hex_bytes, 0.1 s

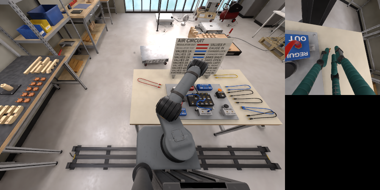R 227 795 369, -51 73 -46, -54 -68 -49, 24. Base. Head 0 57. Camera 836, 0 84 54, 100 0 0

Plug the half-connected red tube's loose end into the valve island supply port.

8057D881A800800800CFD800800800800800
